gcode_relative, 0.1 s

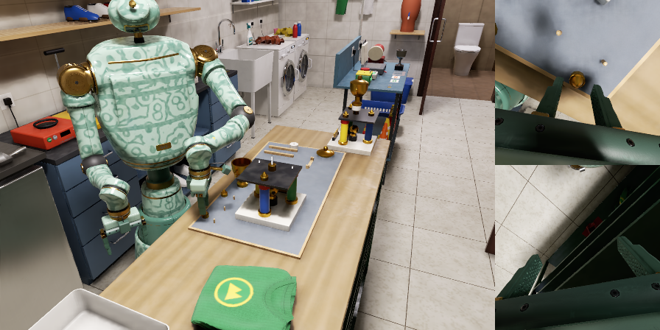R 374 -235 806, 0 0 -100, 0 100 0, 110. L 459 19 911, 0 1 -100, 81 -58 0, 41. Base. Camera 1391 -341 1581, -77 44 -46, 51 86 -3

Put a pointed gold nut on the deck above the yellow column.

T2 G91 G1 X0.3 Y0.0 Z-7.2
